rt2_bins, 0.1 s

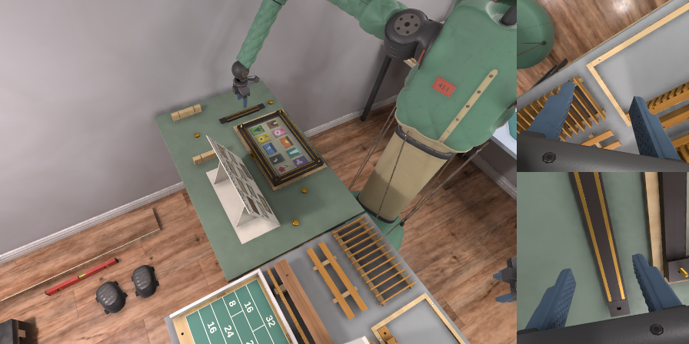R 239 -877 101, 0 0 -100, 36 93 0, 60. L 503 409 334, 0 0 -100, 92 39 0, 58. Base. Camera 1136 1 1267, -43 -36 -83, -65 76 1

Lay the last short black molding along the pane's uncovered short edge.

0 128 128 112 128 128 128 117 128 128 128 128 128 128 122 128 128 128
